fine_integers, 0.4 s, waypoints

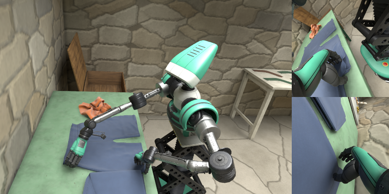R 687 120 825, 47 -3 -88, 9 100 1, 54, tips 15 13 124, 21 81 125, 4 82 125, -12 82 122, -28 84 109. L 301 201 825, 1 0 -100, -9 100 0, 54, tips 15 -13 124, 21 -81 125, 4 -82 125, -12 -82 122, -27 -84 109. Base. Camera 560 1059 1750, -22 -86 -47, -98 19 11
68652,12026,82490,1170,26532,-181,5360,1516,1271,12416,2094,8105,12542,424,8157,12508,-1236,8212,12182,-2778,8408,10901,30116,20060,82507,-1341,31270,30,5364,1490,-1286,12421,2095,-8131,12546,414,-8170,12513,-1234,-8209,12182,-2746,-8387,10943,0,0,0

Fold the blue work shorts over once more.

68680,11984,81949,1018,26111,-242,5392,1527,1238,12418,2096,8119,12541,428,8164,12503,-1238,8192,12180,-2783,8439,10891,30084,20053,82074,-1339,31265,28,5374,1505,-1269,12424,2096,-8150,12546,412,-8179,12510,-1236,-8189,12181,-2733,-8418,10862,-2,-6,-1
